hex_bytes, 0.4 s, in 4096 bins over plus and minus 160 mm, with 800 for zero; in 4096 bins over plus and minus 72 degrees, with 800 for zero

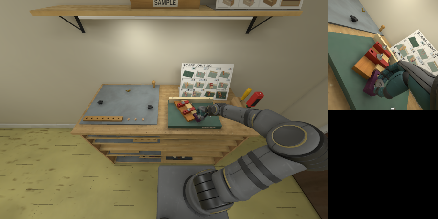R 245 600 469, 1 100 2, -25 -2 97, 19, tips 13 23 105, 20 53 105, 5 55 105. Base. Head 0 49. Camera 1544, 0 75 66, 100 0 0

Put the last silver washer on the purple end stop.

7FF80782B8037F27FFF32800800800800800800800800800800800800800800
